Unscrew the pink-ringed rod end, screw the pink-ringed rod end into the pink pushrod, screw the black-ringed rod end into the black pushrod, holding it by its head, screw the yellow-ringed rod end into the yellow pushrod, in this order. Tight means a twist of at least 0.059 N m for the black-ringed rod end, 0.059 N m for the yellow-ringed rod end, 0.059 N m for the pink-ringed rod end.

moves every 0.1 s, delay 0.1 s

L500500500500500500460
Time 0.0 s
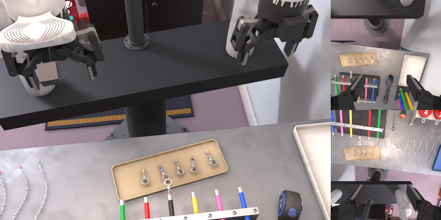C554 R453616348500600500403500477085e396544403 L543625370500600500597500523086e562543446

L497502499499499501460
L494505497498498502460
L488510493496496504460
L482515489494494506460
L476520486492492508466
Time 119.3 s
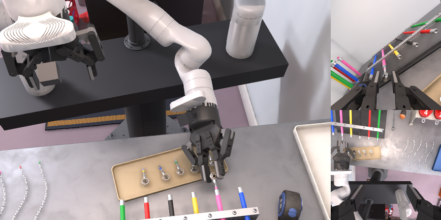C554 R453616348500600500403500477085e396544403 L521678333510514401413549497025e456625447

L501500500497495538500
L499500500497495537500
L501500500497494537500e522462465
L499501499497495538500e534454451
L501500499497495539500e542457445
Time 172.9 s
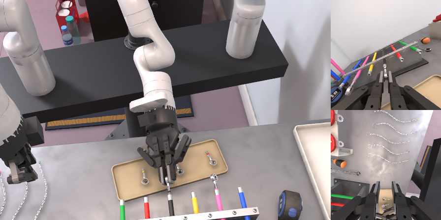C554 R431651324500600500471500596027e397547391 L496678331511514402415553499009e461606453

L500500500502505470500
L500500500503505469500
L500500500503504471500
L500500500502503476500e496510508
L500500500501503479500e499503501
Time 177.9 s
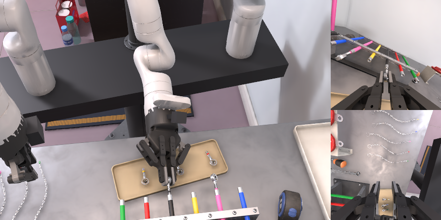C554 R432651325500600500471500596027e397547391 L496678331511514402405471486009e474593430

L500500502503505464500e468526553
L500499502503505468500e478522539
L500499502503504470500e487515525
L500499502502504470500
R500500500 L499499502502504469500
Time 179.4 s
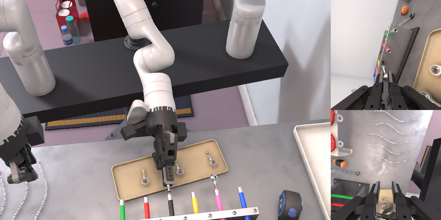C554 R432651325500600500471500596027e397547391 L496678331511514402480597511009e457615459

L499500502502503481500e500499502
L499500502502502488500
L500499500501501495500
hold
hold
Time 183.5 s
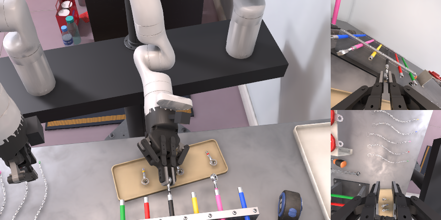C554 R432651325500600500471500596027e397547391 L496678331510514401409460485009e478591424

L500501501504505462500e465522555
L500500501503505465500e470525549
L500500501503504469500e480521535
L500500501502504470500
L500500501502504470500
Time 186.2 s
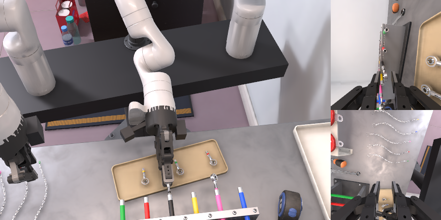C554 R432651325500600500471500596027e397547391 L496678331511514402478597511025e459610456

L500500500497496531500
L500500500497496531500
L500500500497496530500
L499500499497496530500
L500500499498496529500
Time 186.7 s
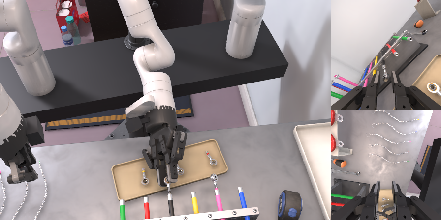C554 R432651325500600500471500596027e397547391 L496678331511514402427568502025e463603447

L500500500498496529500
L500500500497496529500
L501501500497496528500e510489481
L501500500498496529500e518482469
L500500500497496532500e526479458
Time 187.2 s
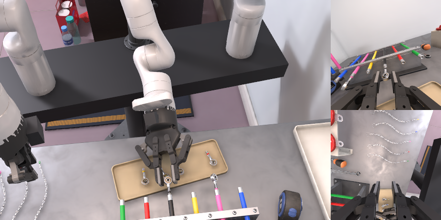C554 R432651325500600500471500596027e397547391 L496678331511514402402518492025e470595436

L500500499497495535500e530482453
L500500499497495536500e532486452
L500500499497495536500e533491453
L500500499497495536500e534496454
L499500499497496535500e534501454
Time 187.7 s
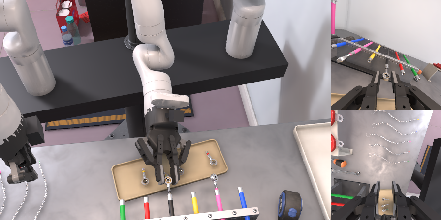C554 R432651325500600500471500596027e397547391 L496678331511514402415450483025e488588412

L500500499496496535500e535506455
L500501499497496533500e531509461
L500502499497496529500e521508474
L500501499497496527484
L500502499497496530500e518510479
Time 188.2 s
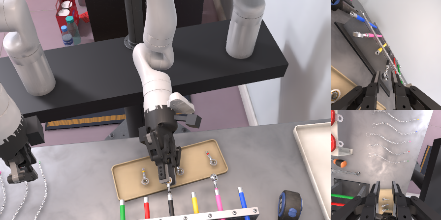C554 R432651325500600500471500596027e397547391 L496678331511514402460410483025e502591395

L500501499497496535500e532518465
L500500499498497525500e526515472
L500500500500501495500e493497507
L499502500502505469500e464483537
L499501501503506462500e456481549
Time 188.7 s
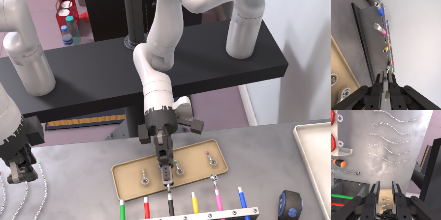C554 R431651325500600500472500596027e397547391 L496678331510513401472405484009e504592393

L500500501504505462500e458486551
L500500501504505462500e460492551
L500500501504505462500e461498551
L500500501504505462500e462504552
L500500501504505462500e463510553
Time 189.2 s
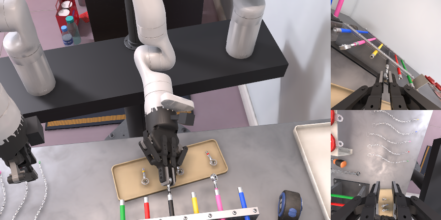C554 R432651325500600500471500596027e397547391 L496678331510514401416449484009e481590420

L500501501504505462500e463517555
L500500502503505463500e465523555
L500500502503504466500e471525548
L500500502503504468500e481519534
L500500502503504470500
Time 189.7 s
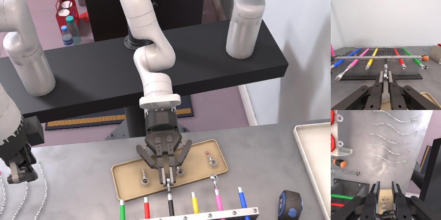C554 R432651325500600500471500596027e397547391 L496678330510514402401513491009e465600444

L500500502502504470500
L500500502502504469500
L500500502503504469500
L500500502503505469500
L500500502503505469500
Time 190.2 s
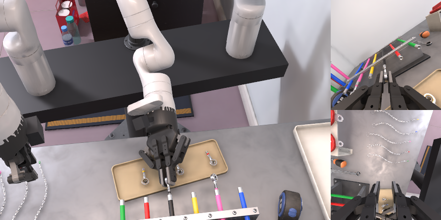C554 R432651325500600500471500596027e397547391 L496678330511514402424565501009e461607452

L499500502503504469500
L499500502502504471500
L499500502502504475500
L499500502502504477500
L499500502502504477500e497507508
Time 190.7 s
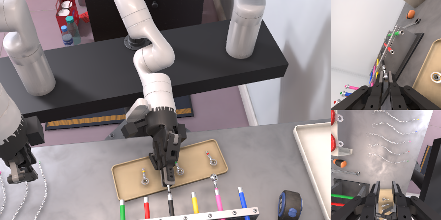C554 R432651325500600500471500596027e397547391 L496678330511514402466593509009e457615459

L499500502502503478516e499502505
L499500502502503479500e500499502
L499500502502503482500e502495499
L499500502501502490500e502495499
hold
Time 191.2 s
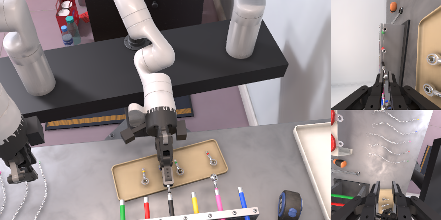C554 R432651325500600500471500596027e397547391 L496678331510514401498599514018e457615459

hold
hold
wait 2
L500500500499498513500e506485488
L500500500498496527500
L501500499497495531500
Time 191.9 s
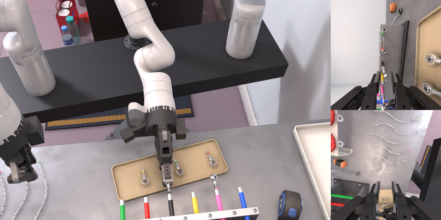C554 R432651325500600500471500596027e397547391 L496678331510514402484598512025e459609455

L500500499497496531500
L500500499498496530500
L500500500498496529500
L500500500497496529500
L501500500497496529500
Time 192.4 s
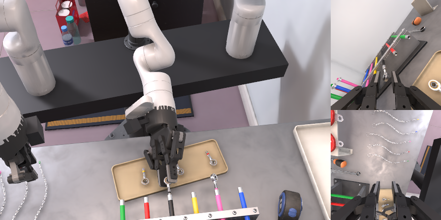C554 R432651325500600500471500596027e397547391 L496678331510514402432573503025e464602447

L500500500498496528500
L500500500498496528500
L500500499497496528500
L500500499497496528500
L500501500498496528500
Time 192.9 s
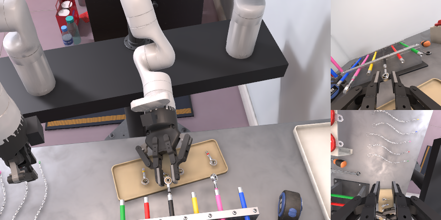C554 R432651325500600500471500596027e397547391 L496678331511514402404526493025e468597439

L500500500498496528500
L500500500497496527500
L500501500497496530500e514490476
L500501500497496533500e525485461
L501499499497495535500e531485455
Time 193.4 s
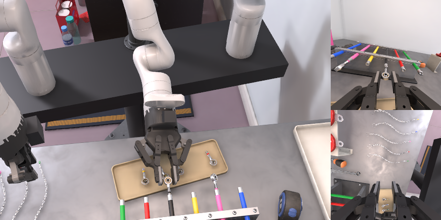C554 R432651325500600500471500596027e397547391 L496679331511514402406469486025e476591427

L499500499497495535500e533490454
L500499498497495535500e534495454
L500500499497496535500e535499454
L500500499497496535500e535504455
L500501499496495536484e536510455
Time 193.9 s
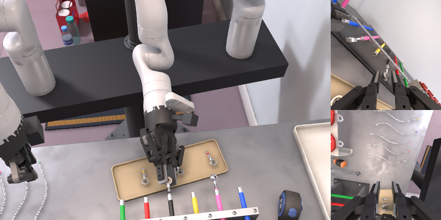C554 R432651325500600500471500596027e397547391 L496678331511514402448416482025e495589403

L500501499496495536500e538516455
L500500499497496533500e536518459
L501500499499499508500e508505491
L501501499502504478500e474490527
L499501500503506464500e459485545
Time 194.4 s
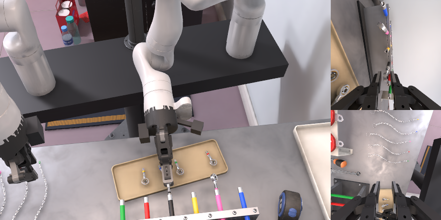C554 R431651325500600500471500596027e397547391 L496678331510514402486402485009e503592394

L500500500504505462497e458489550
L500500501504504462500e460494551
L500500501504505462500e461500551
L500501501504505462500e462506552
L500501501504505462500e463512553
